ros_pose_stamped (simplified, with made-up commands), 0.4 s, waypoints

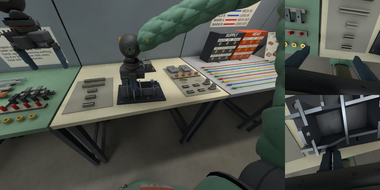R 545 -25 75, 0 0 -100, -3 -100 0, 5. L 572 312 213, 0 0 -100, -4 -100 0, 110. Camera 143 -9 389, 73 -12 -67, -16 -99 0
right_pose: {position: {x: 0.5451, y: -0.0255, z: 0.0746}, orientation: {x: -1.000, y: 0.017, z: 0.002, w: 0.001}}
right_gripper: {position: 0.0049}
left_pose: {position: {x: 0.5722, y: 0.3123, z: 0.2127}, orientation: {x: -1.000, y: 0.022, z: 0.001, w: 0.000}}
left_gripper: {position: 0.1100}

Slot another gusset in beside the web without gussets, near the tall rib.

right_pose: {position: {x: 0.5439, y: -0.0252, z: 0.0605}, orientation: {x: -1.000, y: 0.016, z: 0.001, w: 0.002}}
right_gripper: {position: 0.0000}
left_pose: {position: {x: 0.5711, y: 0.3129, z: 0.2132}, orientation: {x: -1.000, y: 0.022, z: 0.001, w: 0.000}}
